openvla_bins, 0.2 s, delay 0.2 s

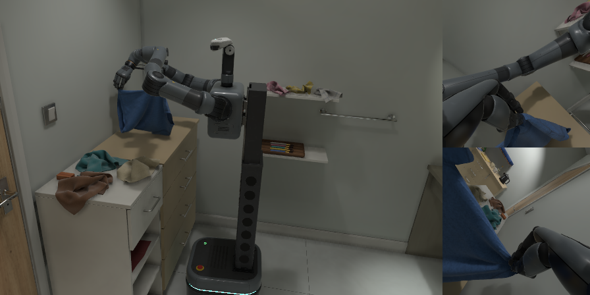R -598 -352 2063, -40 87 28, -20 21 -96, 0, tips 14 40 124, 23 44 122, 6 51 125, -13 48 121. L -342 -371 1983, -3 86 52, -18 50 -85, 0, tips 16 -38 124, 24 -53 125, 6 -52 125, -13 -47 121. Base. Camera 1735, 5 -92 -38

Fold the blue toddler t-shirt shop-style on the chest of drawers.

125 144 118 130 129 127 0 128 128 128 128 128 128 128 128 128 128 128 128 124 146 117 127 128 128 0 128 128 128 128 128 128 128 128 128 128 128 128 128 128 128
